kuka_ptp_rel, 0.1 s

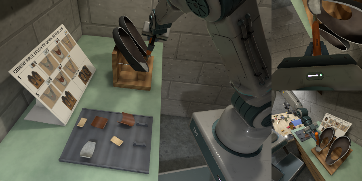R joints -3 35 -76 123 33 9 25, 249 -487 258, -12 -71 -69, 94 -31 16, 25. Torso joints 554. Camera 501 311 665, -17 -73 -66, -98 19 4

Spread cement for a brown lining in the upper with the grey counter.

PTP_REL {A1 2.75, A2 1.23, A3 3.38, A4 -1.03, A5 0.86, A6 -1.08, A7 0.30}
GRIP(0.5)
